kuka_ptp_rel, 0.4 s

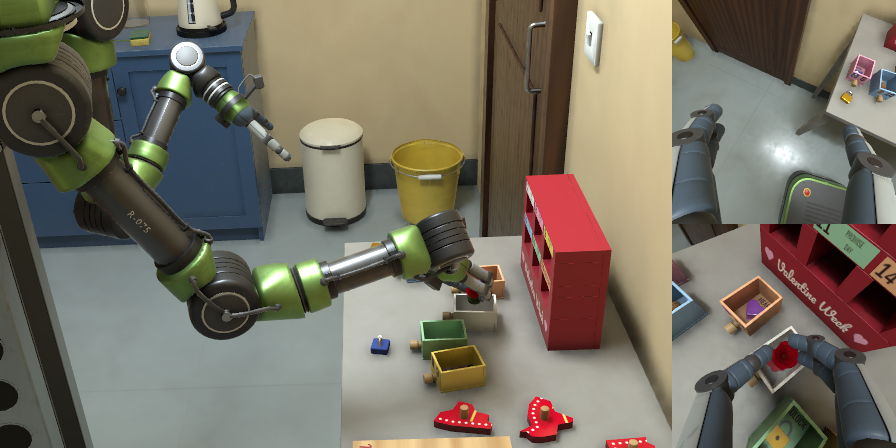R joints -6 22 77 45 -91 41, 686 -47 73, 59 30 -75, 64 -74 20, 19, tips 0 -20 145, 12 13 145, -12 20 147. L joints 55 -11 139 63 -115 67, 387 394 201, 63 13 -77, 20 -98 0, 126, tips 0 75 145, 12 -74 147, -12 -74 147. Torso joints 586. Base. Camera 309 -1229 920, 10 86 -50, 99 -15 -6

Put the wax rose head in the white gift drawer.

R: PTP_REL {A1 -0.09, A2 0.22, A3 -1.80, A4 -0.01, A5 1.18, A6 -1.04}
R: GRIP(4.3)
